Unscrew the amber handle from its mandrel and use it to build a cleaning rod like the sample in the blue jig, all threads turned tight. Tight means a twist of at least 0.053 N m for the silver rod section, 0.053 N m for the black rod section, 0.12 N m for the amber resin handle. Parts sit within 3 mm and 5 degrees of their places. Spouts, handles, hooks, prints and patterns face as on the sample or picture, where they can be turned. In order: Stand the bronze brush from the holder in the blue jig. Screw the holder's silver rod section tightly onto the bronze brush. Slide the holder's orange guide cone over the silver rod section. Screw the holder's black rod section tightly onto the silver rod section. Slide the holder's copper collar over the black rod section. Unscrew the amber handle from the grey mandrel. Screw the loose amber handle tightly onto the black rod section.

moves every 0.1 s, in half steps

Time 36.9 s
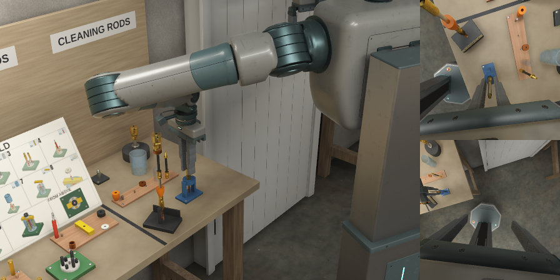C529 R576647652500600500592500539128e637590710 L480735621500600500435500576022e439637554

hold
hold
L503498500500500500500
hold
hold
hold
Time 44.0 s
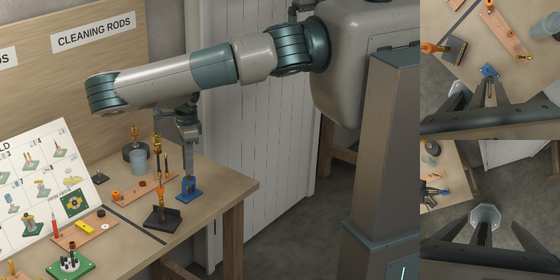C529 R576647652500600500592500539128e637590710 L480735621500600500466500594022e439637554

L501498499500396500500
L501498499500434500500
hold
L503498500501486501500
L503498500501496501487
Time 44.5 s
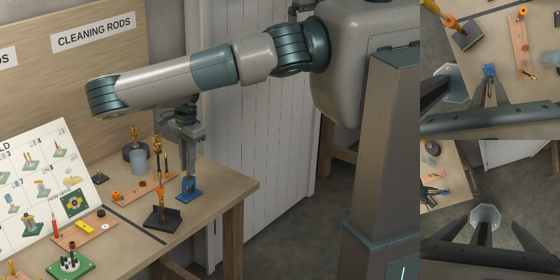C529 R576647652500600500592500539128e637590710 L480735622500600500434500575022e439638553

hold
L501498499500500500500
hold
L501496499500500500497
L503496500500500500497e499494510
L504498498500500500505
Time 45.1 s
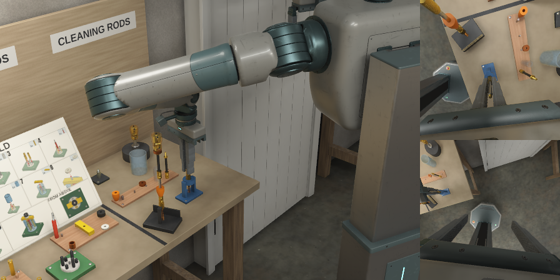C529 R576647652500600500592500539128e637590710 L480735621500600500434500575012e439638553

hold
hold
hold
hold
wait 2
L503498500500544500500
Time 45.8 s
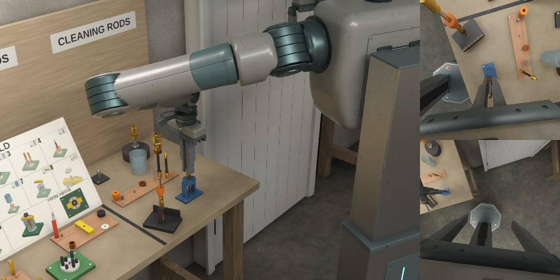C529 R576647652500600500592500539128e637590710 L480735621500600500434500575012e439637554

L503498500500588500500
L503498500500624500500
L503498500500642500500
L503498500501648501500e498488511
L503498500501652501500
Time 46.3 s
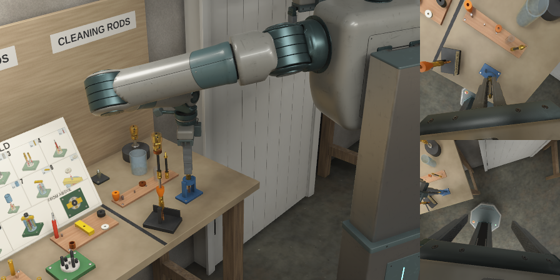C529 R576647652500600500592500539128e637590710 L480735621500600500513500599012e439636554

L503498500501652501500
L503498500500652500500
L501498501500652500500
L501498501500654500500e496486513
L501498501501654501500
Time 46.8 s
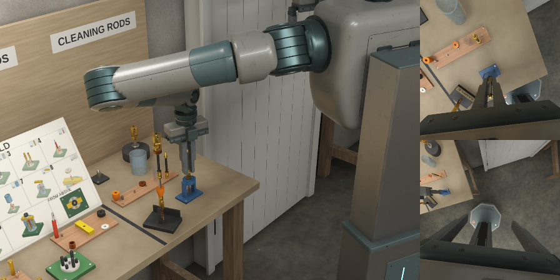C529 R576647652500600500592500539128e637590710 L480735621500600500588500548012e438634556

L501498501501654501500
L503498500501652501500
L503498500500652500500e496484513
L503498500500652500500
L503498500500654500500
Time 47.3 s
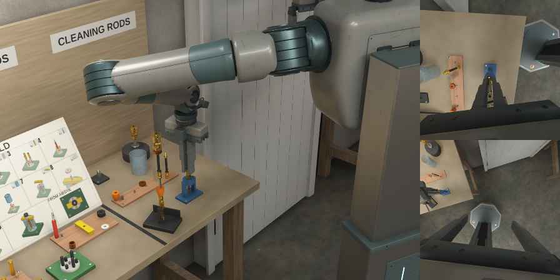C529 R576647652500600500592500539128e637590710 L480735621500600500580500440012e437631558

L503498500500654500500
L503498500501652501500
L503498500501652501500e496484510
L503498500501652499500
L503498500500654500500
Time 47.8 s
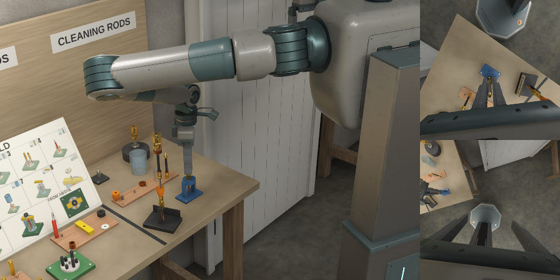C529 R576647652500600500592500539128e637590710 L480735621500600500498500400012e437628560

L503498500500654500500
L503498500500654500500e498482517
L503498500501652499500
L503498500501652499500
L503498500501652499500
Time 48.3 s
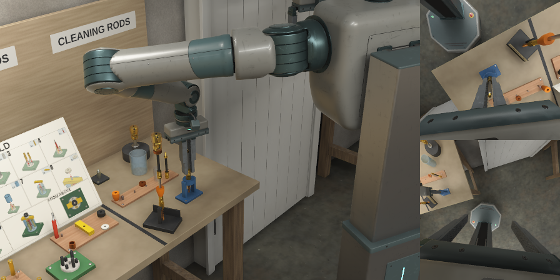C529 R576647652500600500592500539128e637590710 L480735621500600500408500460012e437625562

L503498500500652500500
L503498500500650500500e498482517
L503498500500630500500
L503496500501604499510
L503496500501566499500
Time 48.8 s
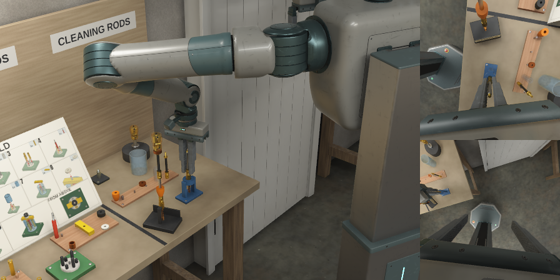C529 R576647652500600500592500539128e637590710 L480735622500600500412500547022e436622565

hold
L501498499501514501500
hold
hold
hold
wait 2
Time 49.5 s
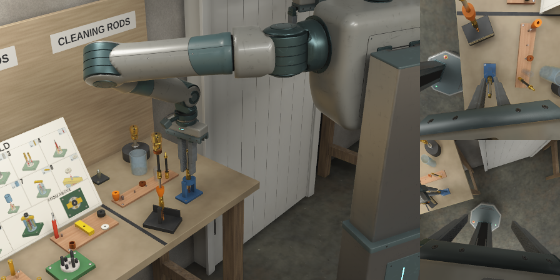C529 R576647652500600500592500539128e637590710 L480735622500600500417500555022e436622565

L504498498500474500500
L504498498500446500500
L503498497500408500500e501508499
L501498499500380500500
L501498499500362500500
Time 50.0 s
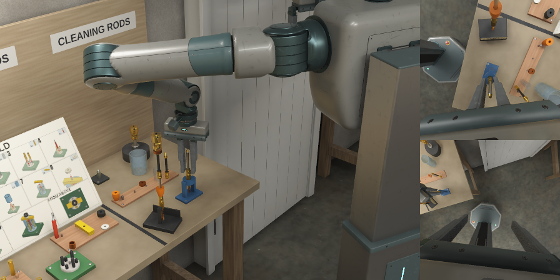C529 R576647652500600500592500539128e637590710 L480735621500600500404500527022e436623564

L503498500500352500500
L503498500500348500500
L501498499500348500500e503516494
L501498499500348500500
L503498500500348500500
